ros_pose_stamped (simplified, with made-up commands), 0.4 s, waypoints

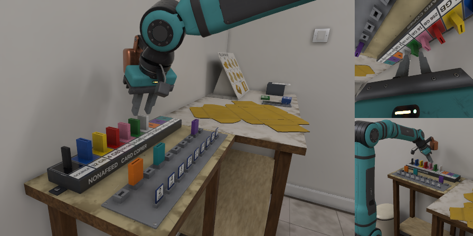R 734 21 112, 43 -25 -87, 50 86 0, 25. Camera 415 482 258, 41 -87 -29, -90 -44 4
pose: {position: {x: 0.7345, y: 0.0208, z: 0.1119}, orientation: {x: 0.252, y: 0.933, z: -0.066, w: 0.250}}
gripper: {position: 0.0255}

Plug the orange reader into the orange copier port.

pose: {position: {x: 0.6761, y: 0.1165, z: 0.1106}, orientation: {x: 0.484, y: 0.836, z: -0.129, w: 0.222}}
